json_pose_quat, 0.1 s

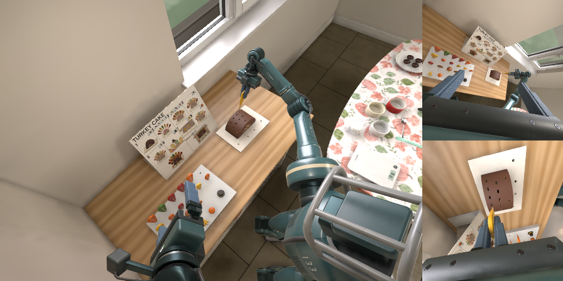R 271 -681 213, 23 28 -93, -77 64 1, 8. L 449 -24 651, 22 -74 -63, -51 -64 57, 110. Base. Camera 337 64 1114, 9 -47 -88, -100 -4 -8
{"right": {"position": [0.271, -0.681, 0.213], "rotation": [0.164, -0.414, 0.892, 0.080], "gripper": 0.008}, "left": {"position": [0.449, -0.024, 0.651], "rotation": [0.372, 0.882, -0.199, 0.211], "gripper": 0.110}, "base": [0.000, 0.000, 0.000]}

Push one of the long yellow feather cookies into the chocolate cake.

{"right": {"position": [0.264, -0.696, 0.207], "rotation": [0.161, -0.415, 0.892, 0.076], "gripper": 0.006}}
